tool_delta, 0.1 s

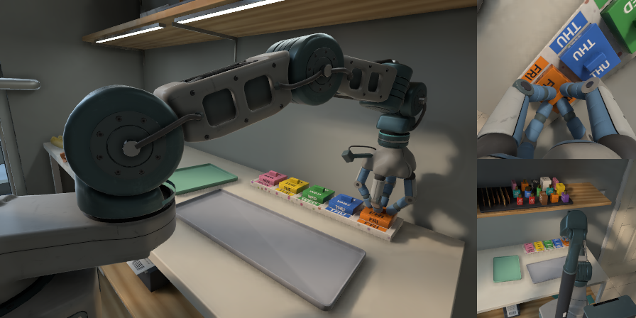R 367 269 564, 9 99 8, 71 -12 69, 8, tips 0 -14 154, 21 0 157, 0 13 154, -23 0 157. Base. Camera 1102, 1 28 96, 100 -5 0

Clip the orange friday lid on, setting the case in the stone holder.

R500500501500500500503t500497500i502500500m500502500r498500500 B500500500
